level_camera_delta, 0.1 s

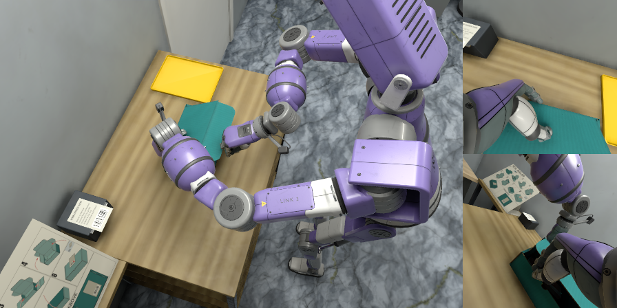R -22 1005 547, -29 95 8, -95 -27 -16, 0, tips 17 38 125, 24 50 125, 5 41 121, -10 40 62. L -194 1034 612, 41 71 57, 78 -60 19, 60, tips 18 -17 124, 24 -85 126, 10 -99 125, -10 -40 63. Base. Camera 1994, -1 88 47, 100 2 0

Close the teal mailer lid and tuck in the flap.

R488518505502500508500t499505498i500499500m501508504r500501499 L504504499499500498515t497518499i500493499m496511500r500500503 B500500500
